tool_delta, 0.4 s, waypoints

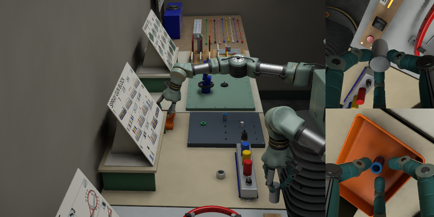R -33 1019 1936, -31 95 8, 94 32 -8, 31, tips 0 -23 147, 20 11 146, -20 12 147. L 316 865 1117, 0 100 0, -58 0 -82, 26, tips 0 21 146, 19 -10 146, -18 -11 147. Base. Camera 1037, -2 46 89, 100 5 0

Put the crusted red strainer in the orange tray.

R500497491500500500501t500500500i500500500m500500500 L500500500500500500485t500486494i479510489m521511489 B500500500
